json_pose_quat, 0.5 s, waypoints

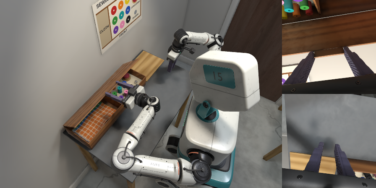R 310 -360 163, 9 -2 -100, 24 97 0, 30. L 555 -39 234, 94 -23 -24, 23 97 0, 80. Base. Camera 200 529 1107, 19 -55 -81, -94 -34 1
{"right": {"position": [0.310, -0.360, 0.163], "rotation": [0.044, 0.118, 0.992, -0.005], "gripper": 0.030}, "left": {"position": [0.555, -0.039, 0.234], "rotation": [0.613, 0.093, 0.782, -0.072], "gripper": 0.080}, "base": [0.000, 0.000, 0.000]}

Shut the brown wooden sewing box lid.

{"right": {"rotation": [0.045, 0.116, 0.992, -0.007]}, "left": {"position": [0.522, -0.032, 0.192], "rotation": [0.595, 0.094, 0.795, -0.070], "gripper": 0.074}}
